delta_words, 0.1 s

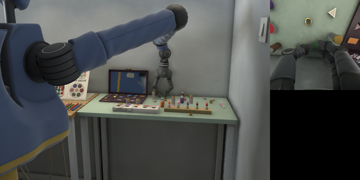R 173 431 1670, -5 100 2, -99 -5 15, 13, tips 0 -19 176, 15 17 178, -15 17 178. Base. Camera 459, 0 24 97, 100 1 0

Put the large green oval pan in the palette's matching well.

R down 1 away 1 open 1t500499500i500501499m500500500 B500500500
